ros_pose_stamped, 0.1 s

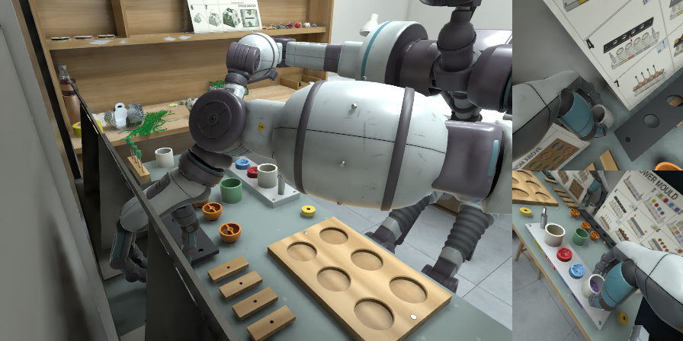R 553 -384 62, 0 1 -100, 93 36 0, 41, tips 21 25 153, 33 88 154, 9 86 155. L 899 -71 48, 0 0 -100, -95 30 0, 43, tips 22 -24 153, 34 -88 154, 9 -88 155. Camera 1020 336 408, -55 -71 -45, -79 62 -2
right_pose: {position: {x: 0.5528, y: -0.3841, z: 0.0620}, orientation: {x: -0.567, y: -0.824, z: -0.002, w: 0.003}}
right_gripper: {position: 0.0413}
right_thumb: {thumb_x: 0.0210, thumb_y: 0.0253, thumb_z: 0.1532}
right_index: {index_x: 0.0334, index_y: 0.0877, index_z: 0.1545}
right_middle: {middle_x: 0.0093, middle_y: 0.0862, middle_z: 0.1546}
left_pose: {position: {x: 0.8990, y: -0.0705, z: 0.0477}, orientation: {x: -0.593, y: 0.805, z: -0.001, w: 0.001}}
left_gripper: {position: 0.0431}
left_thumb: {thumb_x: 0.0216, thumb_y: -0.0243, thumb_z: 0.1532}
left_index: {index_x: 0.0340, index_y: -0.0876, index_z: 0.1544}
left_middle: {middle_x: 0.0093, middle_y: -0.0880, middle_z: 0.1546}

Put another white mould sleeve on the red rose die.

right_pose: {position: {x: 0.5528, y: -0.3842, z: 0.0613}, orientation: {x: -0.567, y: -0.824, z: -0.003, w: 0.004}}
right_gripper: {position: 0.0263}
right_thumb: {thumb_x: 0.0219, thumb_y: 0.0347, thumb_z: 0.1517}
right_index: {index_x: 0.0331, index_y: 0.0838, index_z: 0.1540}
right_middle: {middle_x: 0.0087, middle_y: 0.0823, middle_z: 0.1535}
left_pose: {position: {x: 0.8990, y: -0.0705, z: 0.0482}, orientation: {x: -0.593, y: 0.805, z: -0.001, w: 0.001}}
left_gripper: {position: 0.0272}
left_thumb: {thumb_x: 0.0225, thumb_y: -0.0346, thumb_z: 0.1513}
left_index: {index_x: 0.0330, index_y: -0.0842, index_z: 0.1538}
left_middle: {middle_x: 0.0093, middle_y: -0.0841, middle_z: 0.1528}
